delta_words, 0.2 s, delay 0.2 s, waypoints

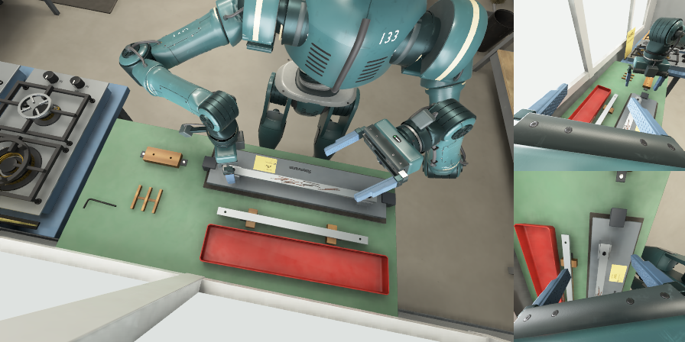R -41 596 254, 5 100 -6, -14 7 99, 110. L 203 430 166, -85 36 -38, -28 29 91, 110. Base. Camera 770, 6 93 35, 100 -6 0

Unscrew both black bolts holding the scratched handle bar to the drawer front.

R right 2 down 13 away 8 tipaway 3 cw 5 tipleft 2 L right 0 B500501500
